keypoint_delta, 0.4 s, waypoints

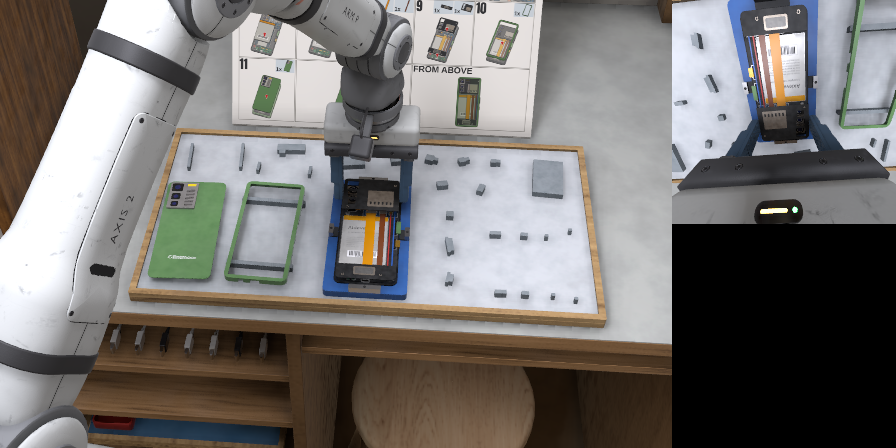R 34 862 889, 0 100 0, -100 0 8, 71. Base. Camera 912, -1 72 69, 100 1 0

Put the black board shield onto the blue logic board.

R501504500489501502509500499 B499500500
